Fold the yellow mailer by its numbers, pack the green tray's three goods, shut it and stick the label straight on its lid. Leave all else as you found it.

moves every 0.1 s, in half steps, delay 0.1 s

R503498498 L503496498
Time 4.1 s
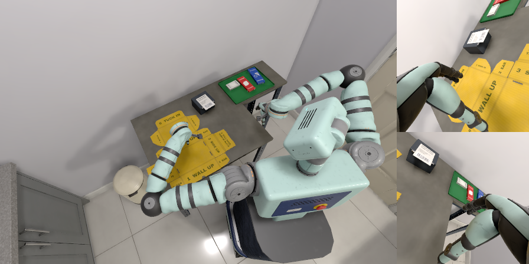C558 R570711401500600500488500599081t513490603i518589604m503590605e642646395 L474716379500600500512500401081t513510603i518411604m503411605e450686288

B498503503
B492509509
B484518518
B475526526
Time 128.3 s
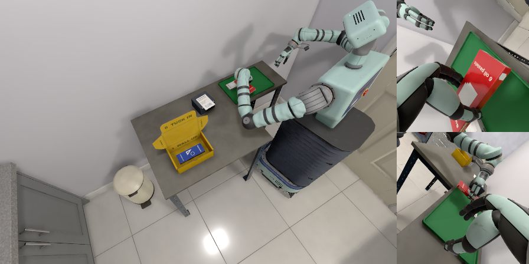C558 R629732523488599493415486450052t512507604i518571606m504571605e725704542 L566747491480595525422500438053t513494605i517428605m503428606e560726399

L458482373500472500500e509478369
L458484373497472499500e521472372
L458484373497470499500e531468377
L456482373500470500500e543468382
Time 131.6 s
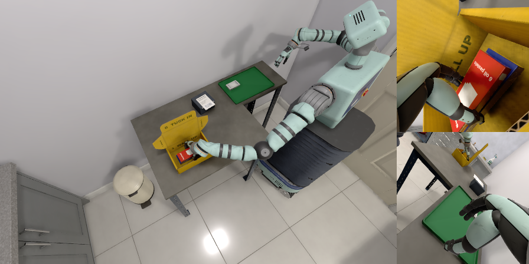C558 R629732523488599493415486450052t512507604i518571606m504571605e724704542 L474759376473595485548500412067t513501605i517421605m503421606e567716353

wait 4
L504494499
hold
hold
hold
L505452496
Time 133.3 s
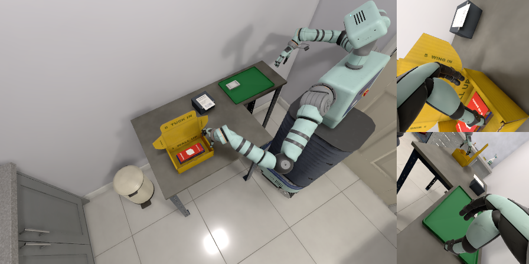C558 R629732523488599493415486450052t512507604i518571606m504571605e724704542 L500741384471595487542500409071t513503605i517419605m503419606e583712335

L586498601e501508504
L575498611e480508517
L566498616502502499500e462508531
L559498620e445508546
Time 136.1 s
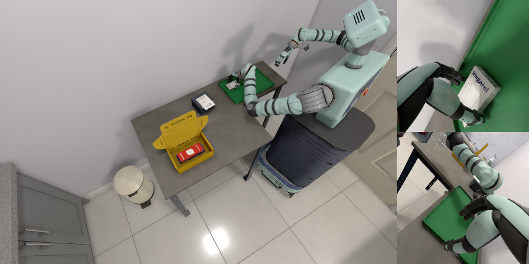C558 R629732523488599493415486450052t512507604i518571606m504571605e725704542 L549762512473595484551500414068t513501605i517421605m503420605e570729425

hold
Lt500499500i500502500m500503501
Lt500496500i500504500m500505500
Li500504500m500505500
Lt500497500i500504500m500505500
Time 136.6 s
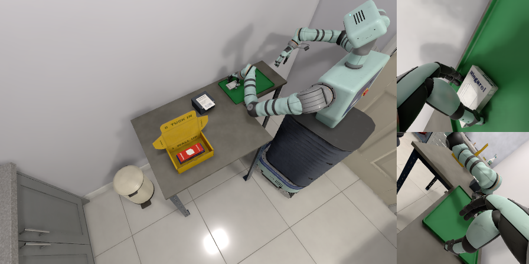C558 R629732523488599493415486450052t512507604i518571606m504571605e725704542 L549763512473595484551500414067t513501605i517421605m503422605e570729425

L501498497t500497500i500504500m500505500
Lt500497500i500504500m500505500
Lt500497500i500504500m500505500
Lt500497500i500505500m500505500
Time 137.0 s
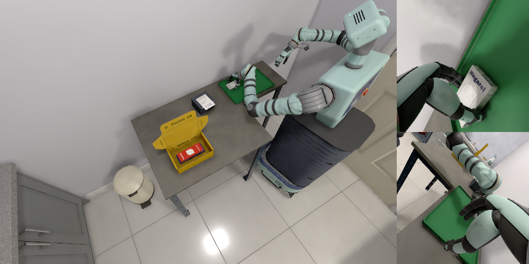C558 R629732523488599493415486450052t512507604i518571606m504571605e725704542 L549764512473595484551500414057t513497605i517426605m503428605e570729425

Lt500500499i500505500m500501500
Lt500502500i500505500
Lt499500500i501500500m500501500
Lt500494501i500502500m500502500
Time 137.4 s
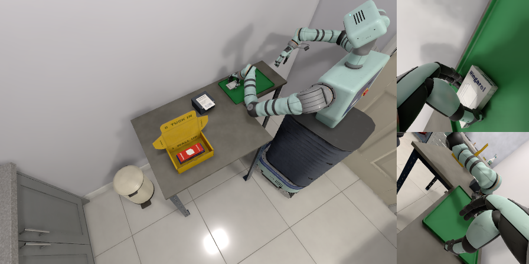C558 R629732523488599493415486450052t512507604i518571606m504571605e725704542 L549764512473595484551500414054t513497604i517430605m503430605e570729425

Lt500488500i500503499m500504499
Lt501487500i500506500
Lm500504499
Li500507500m500505500
Lm500505499
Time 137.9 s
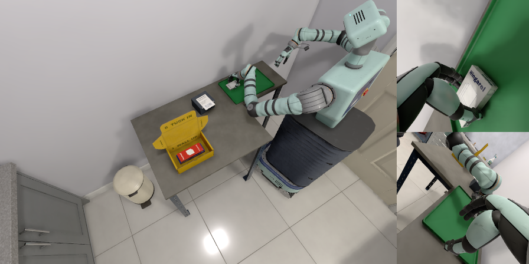C558 R629732523488599493415486450052t512507604i518571606m504571605e725704542 L549764512473595484551500414052t513495605i518430605m503430605e570729425

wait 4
L499498496
hold
hold
hold
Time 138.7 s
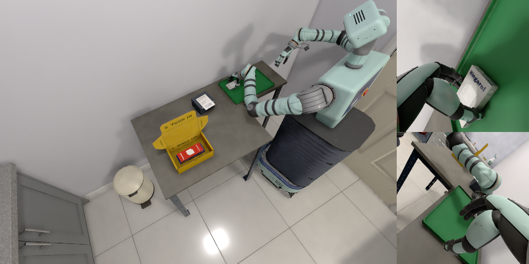C558 R629732523488599493415486450052t512507604i518571606m504571605e725704542 L549764512473595484551500414052t513495605i518431605m503431605e570729425

L499460496e489488506
L498426488e482482502
L498426454500510500500
L496442415499520498500
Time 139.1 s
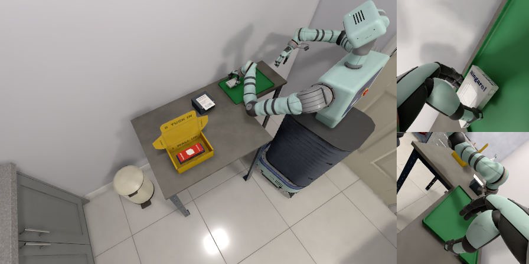C558 R629732523488599493415486450052t512507604i518571606m504571605e725704542 L549754510473595485550501413052t513495605i518431605m503431605e568727425

L491460385499528498500
L488476369500530500500
L487482366500528500500
L485482366497526499500
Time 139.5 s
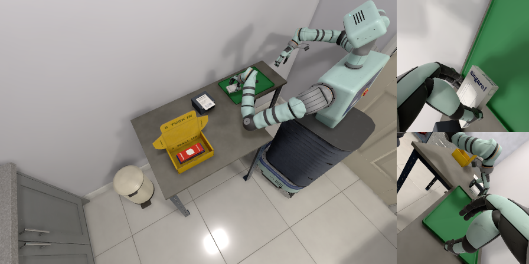C558 R629732523488599493415486450052t512507604i518571606m504571605e725704542 L546747485470595492531501405052t513495605i518431605m503431605e561728401

L481482367497524499500
L478484369497520499500
L474482370498516501500e523438361
L470480371498514501500e539438370
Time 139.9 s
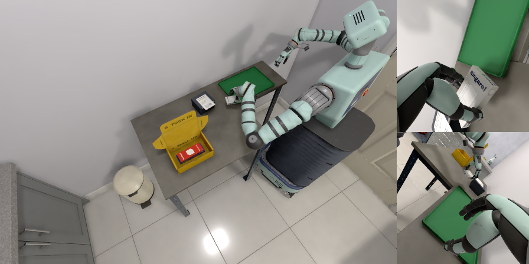C558 R629732523488599493415486450052t512507604i518571606m504571605e725704542 L543744460470595496516501401052t513495605i518431605m503431605e560718368

L464480373498512501500e551442383
L460482372500510500500e564454398
L452486375e567470418
L447490378498498501500e561484441
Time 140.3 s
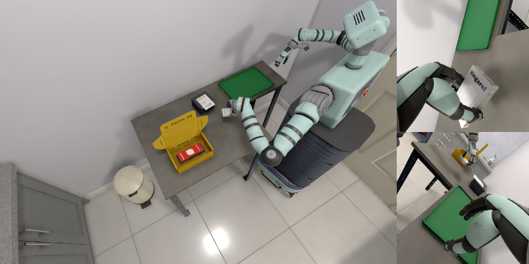C558 R629732523488599493415486450052t512507604i518571606m504571605e724704542 L534740429469595499506501400052t513495605i518431605m503431605e571706341

L439494381e552494459
L434496382498494501500e540500473
L425498389498488501500
L417498396498482501500
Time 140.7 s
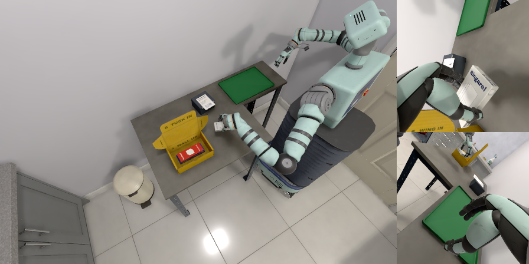C558 R629732523488599493415486450052t512507604i518571606m504571605e724704542 L520739404470595498509501400052t513495605i518431605m503431605e583705331

L409498403498478501500
L401496412498474501500
L392496423499470503500
L387498435499468503500t499489500m501504500
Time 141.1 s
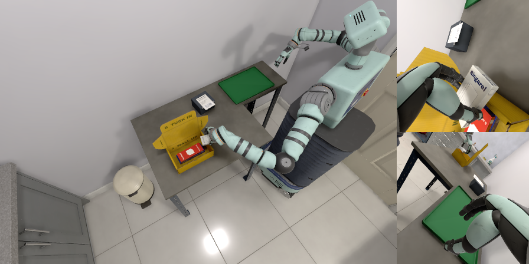C558 R629732523488599493415486450052t512507604i518571606m504571605e724704542 L499739384471595493525501403052t513495605i518431605m503431605e581704332

L388508449499466503500
L397520465499468503500
L434544485499478503500
L475564500
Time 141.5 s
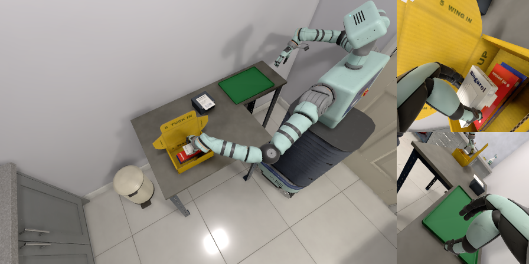C558 R629732523488599493415486450052t512507604i518571606m504571605e724704542 L476743375473596487546501411052t512495605i518431605m504431605e568703343

L495560504
L501542502t501492500i499505500
L503518501498500501500t500497500i500502500m500501500
Lt500501500i500499500m500499500
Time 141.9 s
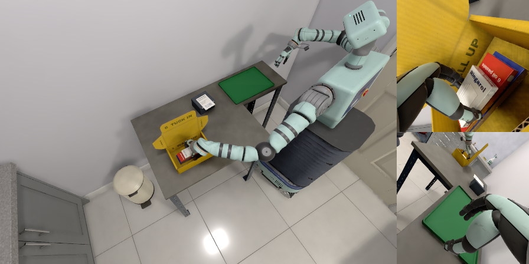C558 R629732523488599493415486450052t512507604i518571606m504571605e725704542 L474754375473595486548501412052t512495605i518431606m504431605e566709348

L502496499t500501500i500499500m500498500
Lt500502500i500498500m500498500
Lt500502500i500497500m500497500
Lt500505500i500493500m500494500
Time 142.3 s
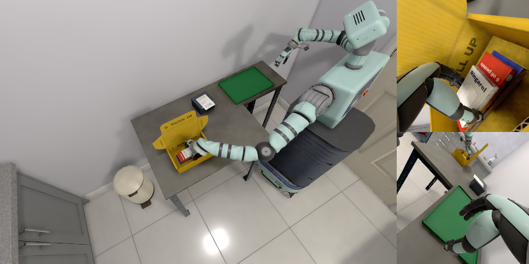C558 R629732523488599493415486450052t512507604i518571606m504571605e724704542 L474755375473595485548500412055t513497605i518429606m504429606e566709349

Lt500504500i500493500m500493500
Lt500502500
Lt500499500
hold
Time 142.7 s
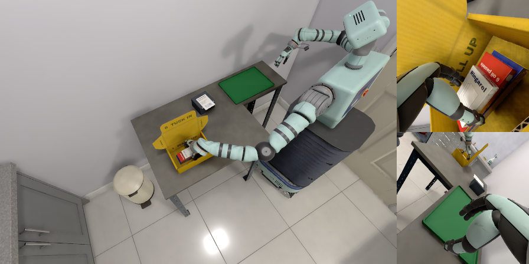C558 R629732523488599493415486450052t512507604i518571606m504571605e724704542 L474755375473595485548500412066t513501605i518422606m504421606e566709349

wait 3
L504496501
hold
L504494501
hold
hold
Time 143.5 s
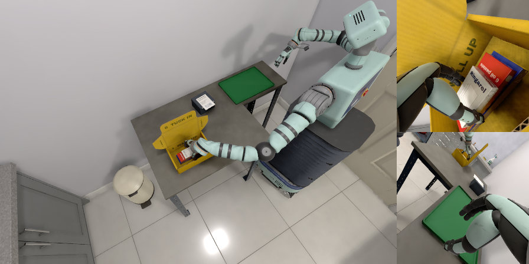C558 R629732523488599493415486450052t512507604i518571606m504571605e724704542 L474755376473595485548500412066t513500605i518422606m504421606e566709349

L506452494
L517412493500502500500t500504500i500496500m500496500
L556426512500510500500i500495500
L595460535500520500500t500504500
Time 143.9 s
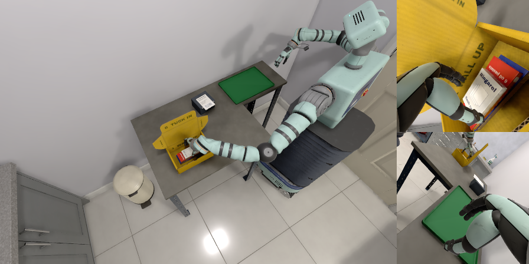C558 R628732523488599493415486450052t512507604i518571606m504571605e724704542 L475746375473595485547500412067t513501605i518421606m504421606e567704345

L612482551502526499500
L615494560502526499500
L614498569502526499500e547514470
L613496573501528497500e539510477
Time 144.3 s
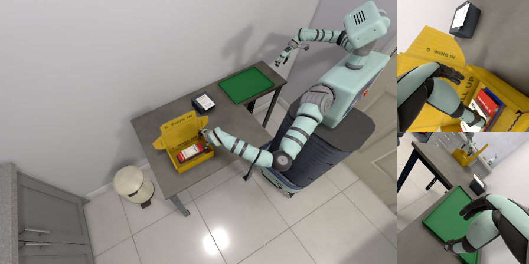C558 R629732523488599493415486450052t512507604i518571606m504571605e724704542 L497741385470595490532500405075t512505605i518417606m504418606e579703333

L613488572507528489500e524498484
L613480565510528480500e515488487
L613474561514528472500
L615470558516528470500
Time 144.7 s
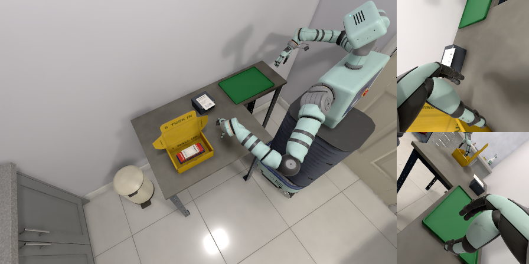C558 R629732523488599493415486450052t512507604i518571606m504571605e724704542 L519739399473596497515502401075t512505605i518417606m504418606e586703329

L614470556515526468500
L605472553516524470500
L565480534510516480500
L524492511
